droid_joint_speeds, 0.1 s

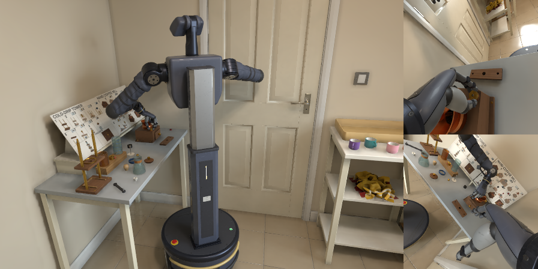R joints 61 60 -71 133 82 -58 -11, 359 -111 1048, 0 0 -100, 18 98 0, 96, tips 15 -12 123, 21 106 124, 4 106 125, -13 107 122, -28 104 102. L joints 23 46 -38 93 84 -71 -66, 442 220 866, -3 1 -100, -5 100 1, 15, tips 11 -29 125, 27 -56 126, 10 -61 126, -10 -42 62, -22 -41 56. Torso joints 805. Base. Camera -1477 403 1541, 89 -26 -36, -29 -96 -3

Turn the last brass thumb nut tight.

[0.00, 0.00, 0.00, 0.00, 0.00, 0.00, 0.00, 0.00, 0.000, 0.000, 0.000, 0.000, 0.000, 0.000, 0.000, 0.000, 0.000, 0.000, 0.000, 0.000, 0.000, 0.000, 0.000, 0.00, 0.00, 0.00, 0.00, 0.00, 0.00, 0.00, 0.99, -0.020, 0.088, 0.011, 0.033, -0.044, 0.012, 0.006, -0.053, 0.010, 0.000, 0.000, 0.000, 0.000, 0.000, 0.000, 0.000, 0.000, 0.000, 0.00]
